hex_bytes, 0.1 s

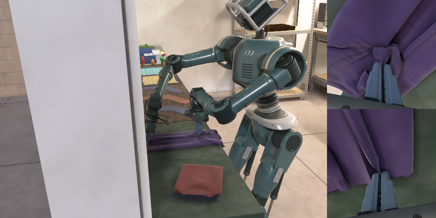R -123 727 1532, -25 97 -4, 10 -1 -100, 2. L 144 716 1608, 0 100 1, -56 -1 83, 3. Base. Camera 1555, -2 34 94, 100 5 0

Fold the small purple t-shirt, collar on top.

8017F17FF80C8087FDBE680280C7FD8077EE811BF0800800800
